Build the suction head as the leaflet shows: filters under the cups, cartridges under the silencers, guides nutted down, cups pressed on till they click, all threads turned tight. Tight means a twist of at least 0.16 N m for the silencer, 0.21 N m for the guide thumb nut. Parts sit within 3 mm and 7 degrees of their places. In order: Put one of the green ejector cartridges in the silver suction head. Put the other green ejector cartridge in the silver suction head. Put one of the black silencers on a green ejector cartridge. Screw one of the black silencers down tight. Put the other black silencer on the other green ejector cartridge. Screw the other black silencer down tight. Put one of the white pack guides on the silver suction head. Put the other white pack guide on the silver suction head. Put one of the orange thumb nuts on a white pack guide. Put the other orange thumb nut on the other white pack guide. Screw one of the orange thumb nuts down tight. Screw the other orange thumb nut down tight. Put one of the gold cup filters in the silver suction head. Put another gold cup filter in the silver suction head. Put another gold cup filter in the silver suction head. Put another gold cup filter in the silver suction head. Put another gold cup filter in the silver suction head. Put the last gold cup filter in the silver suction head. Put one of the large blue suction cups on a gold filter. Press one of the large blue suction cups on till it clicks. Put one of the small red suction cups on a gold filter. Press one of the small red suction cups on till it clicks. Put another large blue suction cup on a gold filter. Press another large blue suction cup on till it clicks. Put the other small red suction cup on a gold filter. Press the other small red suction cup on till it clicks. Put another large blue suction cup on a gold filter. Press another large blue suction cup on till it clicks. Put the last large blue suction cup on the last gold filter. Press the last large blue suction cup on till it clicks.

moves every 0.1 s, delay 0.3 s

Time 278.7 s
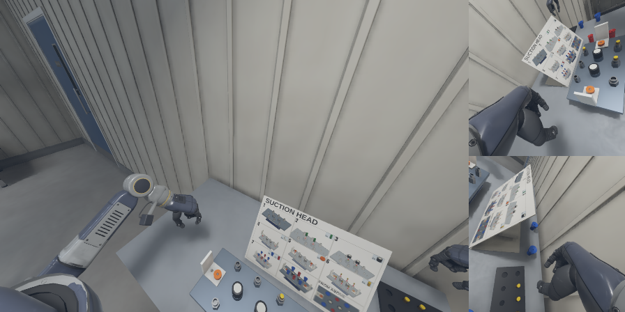C532 R655639300499600500461500592017t515524625i515569625m507543574r490540566l479539560e619602222 L458630339500600500404500473022t515479624i515427625m506457574r490460566l479461560e395608275

R498554499501513499500e481524498
R498552499500512500500
R499542500500509500500
R499530500500506499500
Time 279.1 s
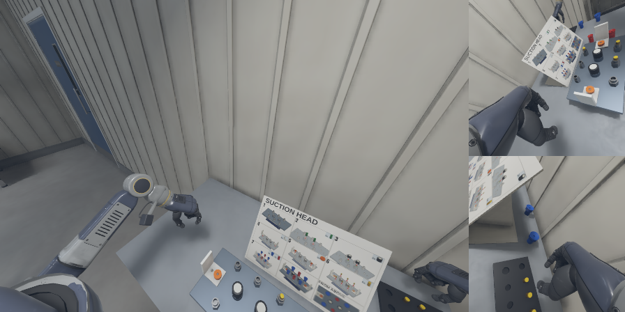C532 R656663300500600500481500598017t515524625i515569625m507543574r490540566l479539560e612614220 L458630339500600500404500473022t515479624i515427625m506457574r490460566l479461560e396608275

R498515499
R499504499
hold
hold
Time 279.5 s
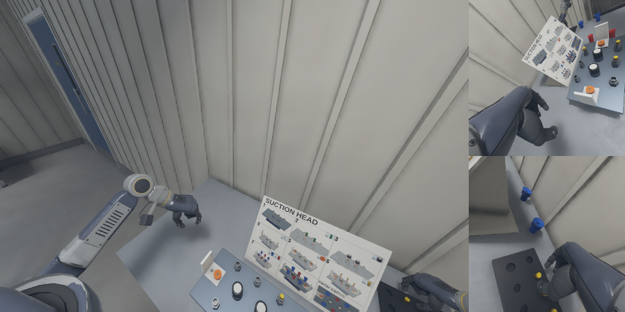C532 R655677300500600500490500600017t515524625i515569625m507543574r490540566l479539560e607618221 L458630339500600500404500473022t515479624i515427625m506457574r490460566l479461560e395608275

hold
hold
R499499499
R498498499
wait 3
